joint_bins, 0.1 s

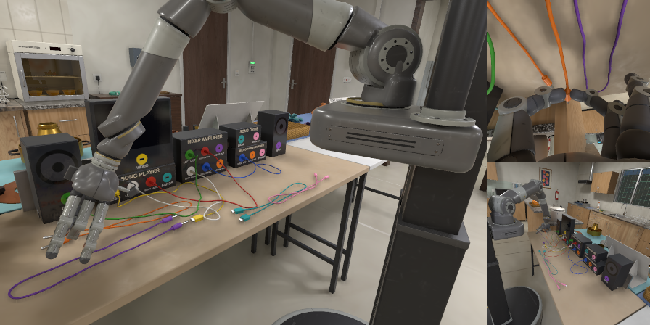R joints -28 64 3 86 -105 -21 -1, 625 436 53, 18 48 -86, -87 48 9, 6, tips 0 -17 157, 30 106 171, 0 12 162, -30 102 174. Torso joints 867. Base. Camera -7 718 437, 47 -82 -32, -86 -51 4

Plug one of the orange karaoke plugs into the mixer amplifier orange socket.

128 127 128 129 128 128 129 0 128 127 129 128 126 129 128 129 129 128 129 127 128 128 128 128
